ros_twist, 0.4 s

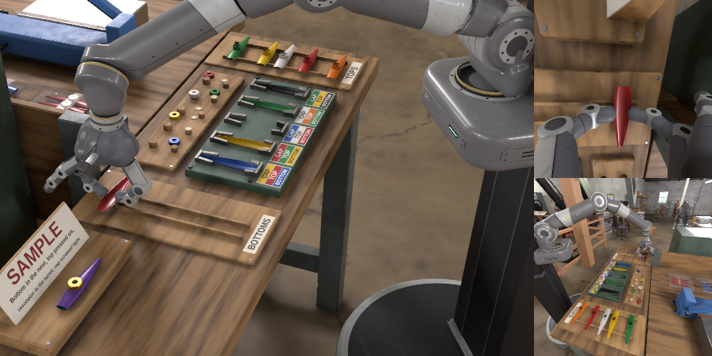R 790 -43 6, 6 -4 -100, 83 -56 8, 17, tips 0 -22 157, 30 116 163, 0 18 160, -30 116 165. Base. Camera 790 1213 976, -19 -78 -60, -97 23 1

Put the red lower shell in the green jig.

twist: {linear: {x: -0.007, y: 0.006, z: 0.039}, angular: {x: 0.00, y: -0.01, z: 0.03}}
gripper: {position: 0.013}
thumb: {thumb_x: 0.000, thumb_y: 0.000, thumb_z: 0.000}
index: {index_x: 0.000, index_y: -0.009, index_z: 0.007}
middle: {middle_x: 0.000, middle_y: 0.000, middle_z: 0.000}
ring: {ring_x: 0.000, ring_y: -0.006, ring_z: 0.005}
cmd_vel: {linear: {x: 0.000, y: 0.000}, angular: {z: 0.000}}
